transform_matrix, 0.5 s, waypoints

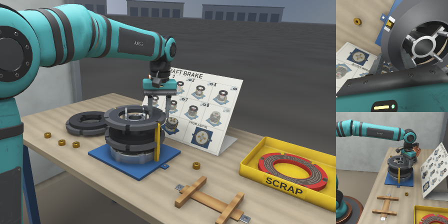R 675 -139 158, 0 0 -100, -35 94 0, 48. Camera -147 -336 482, 92 18 -35, 21 -98 4
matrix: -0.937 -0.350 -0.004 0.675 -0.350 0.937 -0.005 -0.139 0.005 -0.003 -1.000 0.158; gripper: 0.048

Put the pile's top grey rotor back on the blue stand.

matrix: -0.937 -0.349 -0.009 0.675 -0.349 0.937 0.010 -0.139 0.005 0.012 -1.000 0.118; gripper: 0.038
